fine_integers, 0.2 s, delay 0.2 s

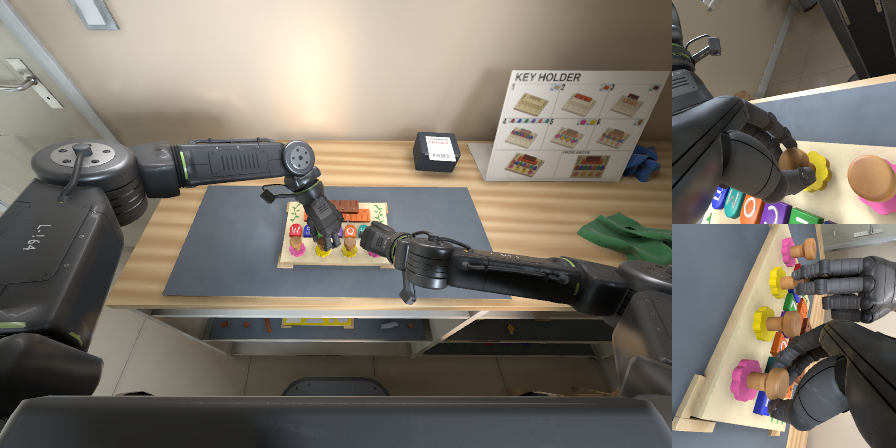R 444 -99 63, 56 -24 -79, 39 92 0, 18, tips 7 25 103, 22 56 105, 5 54 104, -9 35 47, -18 35 43. L 445 29 66, 0 0 -100, 74 67 0, 20, tips 22 -22 104, 20 -56 105, 4 -54 105, -8 -36 47, -18 -35 43. Base. Head 0 54. Camera 128 -1 573, 59 0 -81, 0 -100 0
44392,-9865,6261,5012,24396,-1711,1753,739,2467,10347,2164,5572,10548,541,5389,10448,-872,3501,4709,-1818,3504,4276,44490,2933,6623,12687,28724,34,2004,2190,-2236,10428,2034,-5637,10535,409,-5364,10453,-846,-3615,4725,-1812,-3509,4255,0,0,0,13,9413

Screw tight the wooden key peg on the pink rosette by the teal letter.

43963,-9654,6285,2788,24693,-981,3038,1066,1538,10387,2053,6263,10498,533,6265,10469,-872,3401,5009,-1818,3404,4576,44439,3085,6629,10670,29523,62,2983,1668,-1663,10426,2035,-6138,10531,506,-6056,10450,-846,-3415,4925,-1812,-3409,4555,0,0,4,15,9412
